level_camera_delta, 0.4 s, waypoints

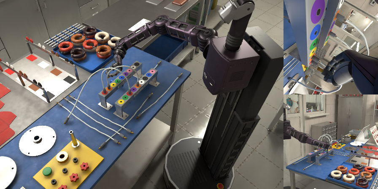R -178 908 1007, -74 25 -62, 64 0 -76, 11, tips 12 28 105, 20 50 105, 5 52 105, -8 36 47, -18 35 43. Base. Camera 1077, 0 73 68, 100 0 0

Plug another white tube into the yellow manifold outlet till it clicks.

R525502486500500500489t504517494i498491497m499493498r500499501l500500500 B500500500
